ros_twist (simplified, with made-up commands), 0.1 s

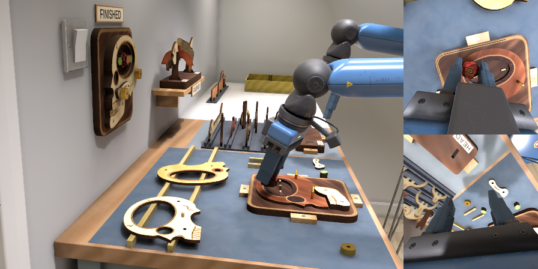R 325 -158 135, 25 6 -97, -79 58 -17, 62. L 450 207 61, 32 -13 -94, -39 -92 0, 32. Camera 454 1082 371, 15 -95 -25, -99 -17 3

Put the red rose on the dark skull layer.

right_twist: {linear: {x: 0.000, y: 0.000, z: 0.000}, angular: {x: 0.00, y: 0.00, z: 0.00}}
right_gripper: {position: 0.062}
left_twist: {linear: {x: -0.075, y: -0.114, z: -0.020}, angular: {x: -0.01, y: 0.00, z: -0.19}}
left_gripper: {position: 0.029}
